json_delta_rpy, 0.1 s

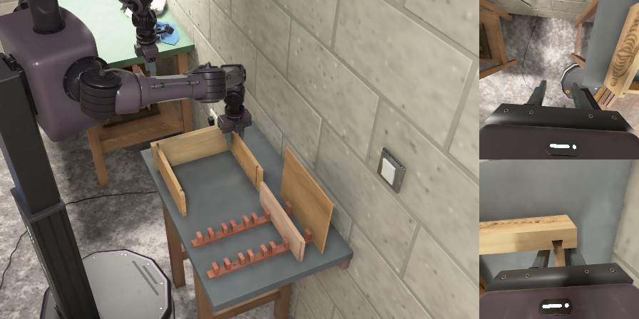R 570 -94 60, 0 0 -100, 98 -21 0, 36. L 436 236 239, 0 0 -100, -22 -98 0, 50. Base. Camera -290 -1264 1286, 45 59 -67, 80 -60 0

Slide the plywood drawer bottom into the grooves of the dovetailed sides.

{"right": {"position": {"x": -0.5, "y": -1.1, "z": 18.4}}}
